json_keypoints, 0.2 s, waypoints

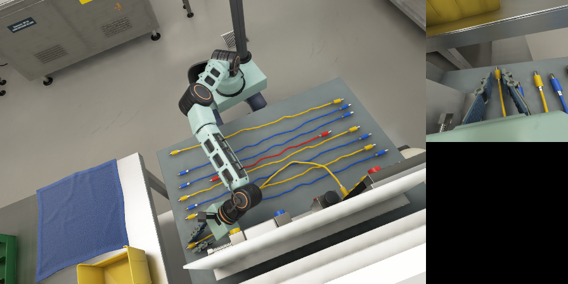R 621 -440 23, 2 -77 -64, -100 -3 1, 24. Camera 803 -270 934, -47 5 -88, 45 87 -19
{"arm": {"points": [619.4, -347.6, 99.9, 643.6, -439.2, 22.9, 599.2, -440.4, 23.2]}}

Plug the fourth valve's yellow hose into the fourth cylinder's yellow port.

{"arm": {"points": [619.3, -349.0, 100.4, 631.7, -440.4, 22.9, 610.9, -441.0, 23.1]}}
